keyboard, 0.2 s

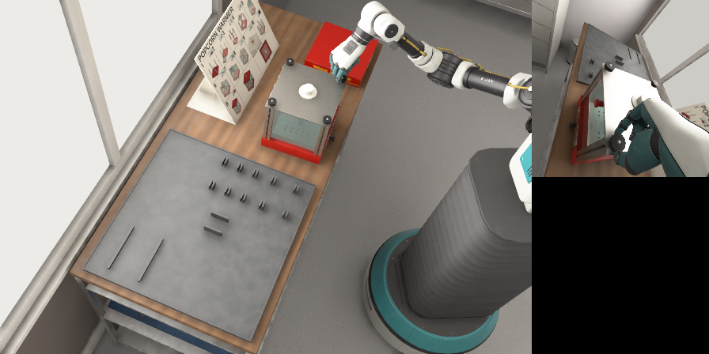R 356 1349 1192, 0 100 0, -75 0 -66, 9, tips 5 29 124, 18 62 125, 7 44 70, -10 41 62, -21 41 56. Base. Camera 1583, 7 86 51, 100 -8 0

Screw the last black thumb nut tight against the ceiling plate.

> z7 thumb -2 -13 2 index -1 12 2
